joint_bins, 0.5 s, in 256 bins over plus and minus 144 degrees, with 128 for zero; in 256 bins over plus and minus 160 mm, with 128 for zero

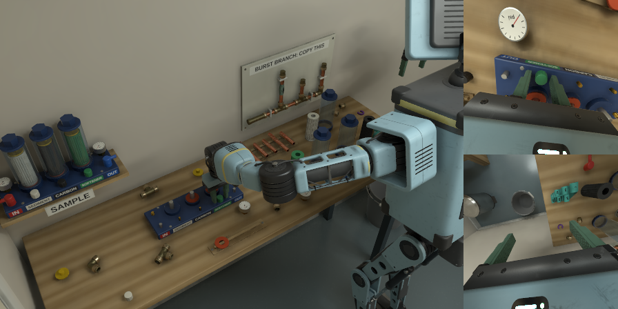R joints 110 65 -87 113 -81 99 -131, 402 -331 273, 0 1 -100, 0 100 1, 110. L joints 81 75 -90 77 89 -70 2, 414 589 49, 0 1 -100, 1 100 1, 38. Torso joints 506. Base. Camera -506 1095 1190, 64 -39 -67, -54 -84 -2

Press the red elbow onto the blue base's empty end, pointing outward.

128 128 128 128 128 128 128 255 129 129 129 130 127 126 129 87 128 128 128 128
